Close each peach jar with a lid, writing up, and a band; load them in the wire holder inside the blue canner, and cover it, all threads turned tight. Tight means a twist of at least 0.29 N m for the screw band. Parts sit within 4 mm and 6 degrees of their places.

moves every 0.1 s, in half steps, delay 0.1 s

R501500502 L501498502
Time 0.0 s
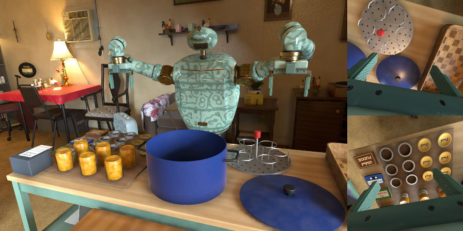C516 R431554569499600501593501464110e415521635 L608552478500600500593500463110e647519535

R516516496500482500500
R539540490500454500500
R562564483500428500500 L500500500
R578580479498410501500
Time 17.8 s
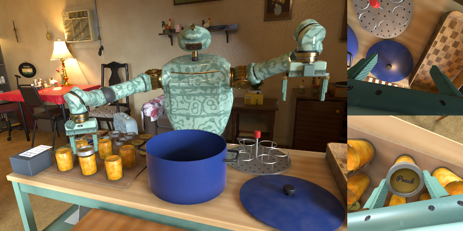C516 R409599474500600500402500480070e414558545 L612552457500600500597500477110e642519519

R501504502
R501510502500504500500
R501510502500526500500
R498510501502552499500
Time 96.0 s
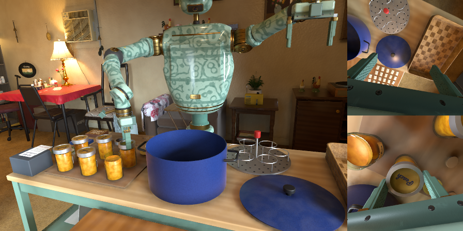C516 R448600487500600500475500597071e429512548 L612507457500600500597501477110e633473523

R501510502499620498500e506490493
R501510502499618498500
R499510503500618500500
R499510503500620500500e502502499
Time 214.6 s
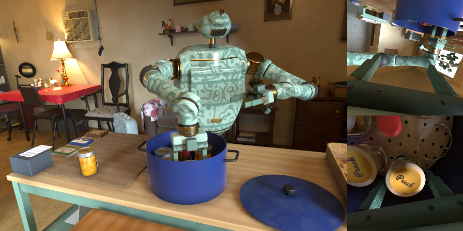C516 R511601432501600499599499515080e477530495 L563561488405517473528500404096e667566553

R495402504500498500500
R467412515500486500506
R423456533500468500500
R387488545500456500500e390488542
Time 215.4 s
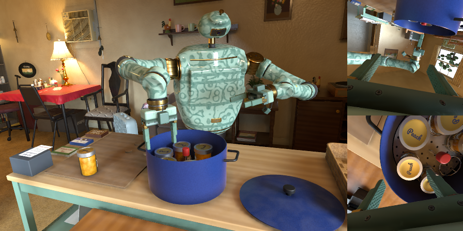C516 R485582443501600499586500551086e449521507 L563561488405517473528500404096e667565553

R377504553503452501500
R379504552501452502500
R379504552501452502500
R378504550501452502500
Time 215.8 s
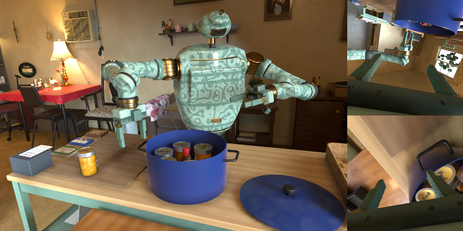C516 R459583454501600499563500578086e432525522 L563561488405517473528500404096e667565553

R378506550501452502500
R380510551501450502500
R382512551501452502500
R388514549501454502500
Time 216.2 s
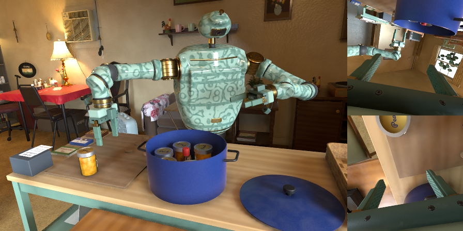C516 R434584464501600500531500595086e422529536 L563561488405517473528500404096e667565553

R399518544501458502500
R425522533501466502500
R454522519499478503500
R478518510499488503500
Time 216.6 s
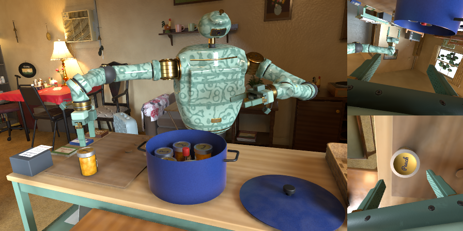C516 R413589473501600500502500600086e419531545 L563561488405517473528500404096e667565553

hold
hold
R500498500500500500500
hold
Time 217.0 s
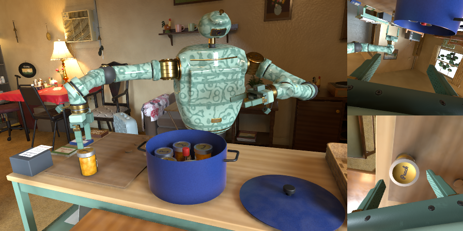C516 R410591474500600500496500600086e418532546 L563561488405517473528500404096e667565553

hold
R501522497
R503544497
R501546497
R502534499
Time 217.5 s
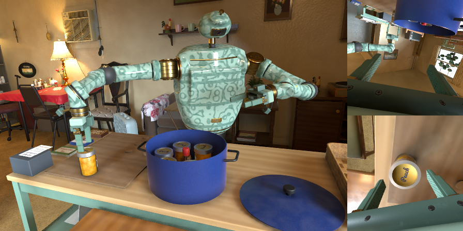C516 R410596473500600500496500600086e418532545 L563561488405517473528500404096e667565553

R500524500
R498518501
hold
R501502502500500500472
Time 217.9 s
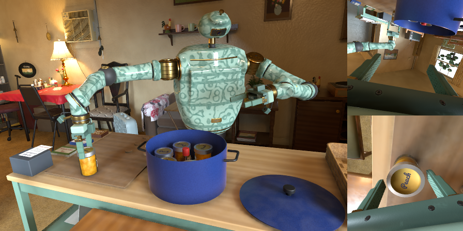C516 R410602473500600500496500600086e419533544 L563561488405517473528500404096e667565553

hold
hold
hold
hold
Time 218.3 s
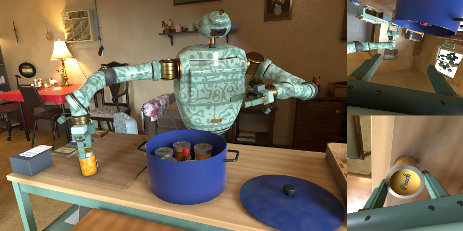C516 R410602473500600500496500600070e419533544 L563561488405517473528500404096e667565553

hold
R501474502500496500500
R505448502500488500500
R524416502500468500500
R548394503500450500500
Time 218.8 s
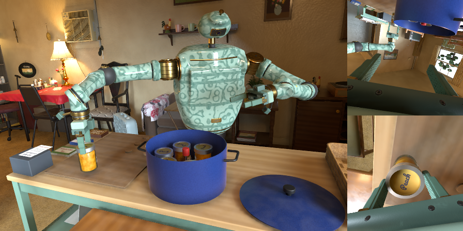C516 R411596473500600500490500599070e418533545 L563561488405517473528500404096e667565553

R577392505500442500500
R595408507499440498500
R610424508499438498500
R619436509499438498500
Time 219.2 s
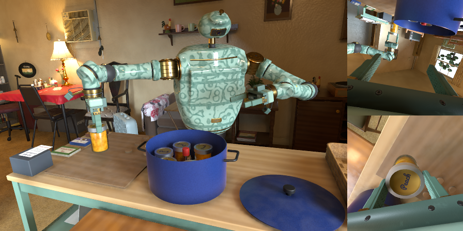C516 R427575475500600500450500586070e418530546 L563561488405517473528500404096e667565553

R626444510500438500500e511480472 Le500500500
R630452511500436500500e516476464
R632456510500436500500e521474454
R630464511501438497500e527476447
